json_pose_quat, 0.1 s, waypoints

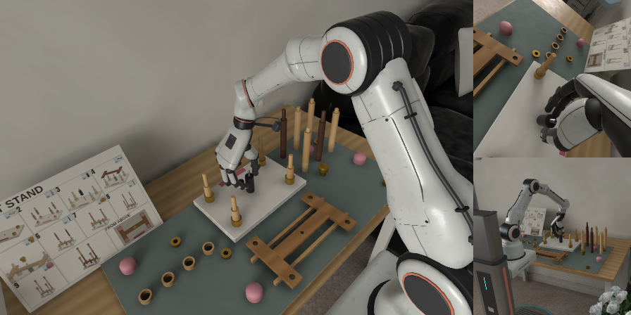R 624 -80 105, -3 -32 -95, 9 94 -32, 34, tips 21 39 177, 34 94 178, 9 94 178, -14 57 94, -30 55 84. Base. Camera 84 351 781, 62 -45 -65, -65 -76 -9
{"arm": {"position": [0.624, -0.080, 0.105], "rotation": [0.006, -0.049, -0.985, 0.164], "gripper": 0.034, "thumb": [0.021, 0.039, 0.177], "index": [0.034, 0.094, 0.178], "middle": [0.009, 0.094, 0.178], "ring": [-0.014, 0.057, 0.094], "little": [-0.030, 0.055, 0.084]}, "base": [0.000, 0.000, 0.000]}

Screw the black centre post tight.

{"arm": {"position": [0.625, -0.081, 0.104], "rotation": [0.008, -0.050, -0.985, 0.166], "gripper": 0.025, "thumb": [0.021, 0.044, 0.177], "index": [0.034, 0.090, 0.178], "middle": [0.009, 0.090, 0.178], "little": [-0.031, 0.055, 0.085]}, "base": [0.001, 0.000, 0.000]}
